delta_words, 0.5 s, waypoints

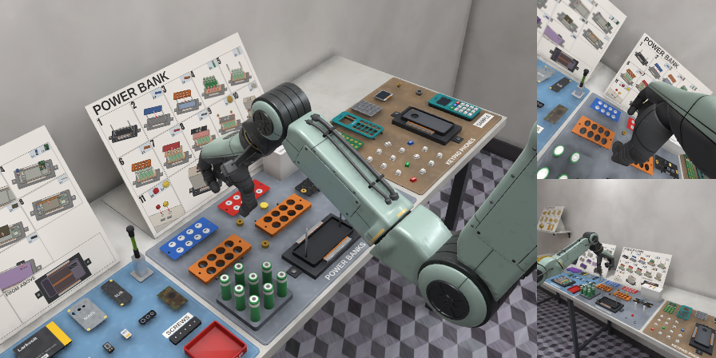R -92 686 781, 1 100 -1, -69 1 73, 40, tips 20 14 145, 20 95 140, 8 53 90, -13 49 80. Base. Camera 1665, -2 64 77, 100 3 0

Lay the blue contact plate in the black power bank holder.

R left 78 down 73 away 44 ccw 4 close 8t499508497i501495499m500500497r500500498
